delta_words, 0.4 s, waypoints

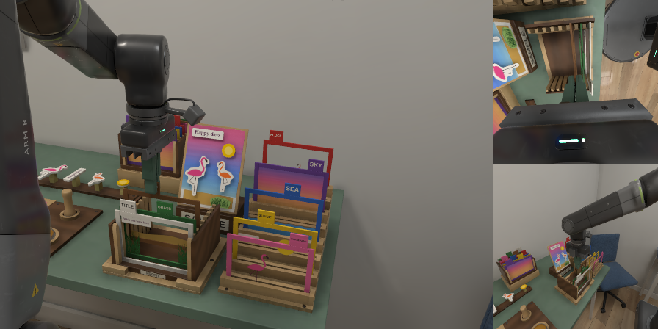R -155 346 680, 0 100 0, -26 0 -96, 2. Camera 518, 2 40 92, 100 -4 0

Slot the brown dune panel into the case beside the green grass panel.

R down 28 tipaway 0 open 20
